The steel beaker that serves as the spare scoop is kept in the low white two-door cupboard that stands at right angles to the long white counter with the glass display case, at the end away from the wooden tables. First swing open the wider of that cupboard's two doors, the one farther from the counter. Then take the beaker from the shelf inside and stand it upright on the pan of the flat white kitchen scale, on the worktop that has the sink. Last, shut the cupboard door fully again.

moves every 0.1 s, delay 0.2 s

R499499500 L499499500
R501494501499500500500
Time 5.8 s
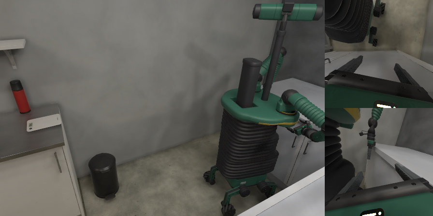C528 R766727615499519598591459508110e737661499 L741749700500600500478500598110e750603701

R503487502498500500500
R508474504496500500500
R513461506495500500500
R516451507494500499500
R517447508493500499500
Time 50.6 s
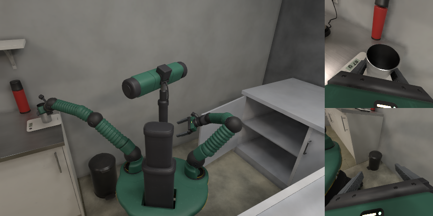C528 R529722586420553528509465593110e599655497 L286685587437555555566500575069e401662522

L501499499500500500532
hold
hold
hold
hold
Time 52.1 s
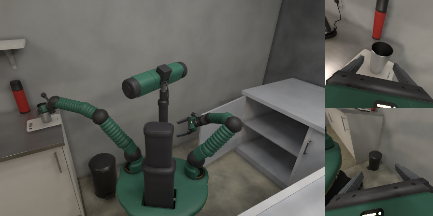C528 R529722586420553528509465593110e599655497 L298677576438555556567500574101e414651513

L543488464497505496500
L536489470498504497500
L527491478498503498500
L516495487
L506498494
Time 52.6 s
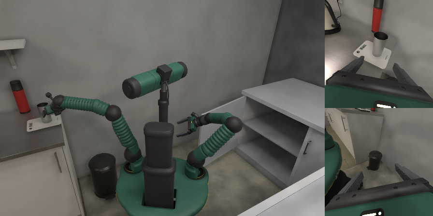C528 R529722586420553528509465593110e599655497 L318671559444560557572500570101e434642509

L501499498500501499500
hold
hold
hold
B502499496
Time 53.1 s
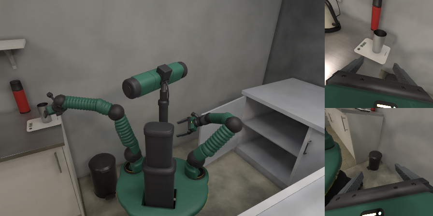C528 R529722586420553528509465593110e599655497 L323670555446562558573500568101e436642509

B506497489
B510495481
B514493474
B518491466
B522490459
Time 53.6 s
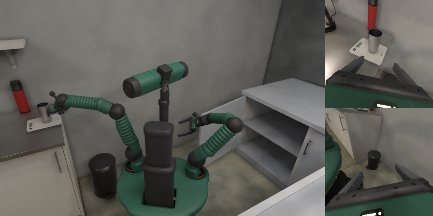C528 R533722587421553531512465593110e600655496 L326670562449562560576500565101e438642513

B525488452
B529486445
B532484439
B534482434
B536480430
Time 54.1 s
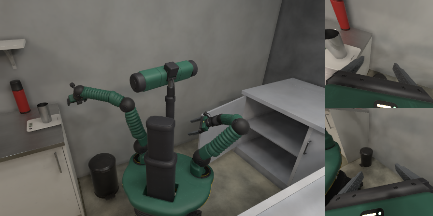C528 R554722592426553542525465590110e608655491 L345670596457562566584500554101e451642534

B539479426
B540479423
B541478420
B542477418
B543477417
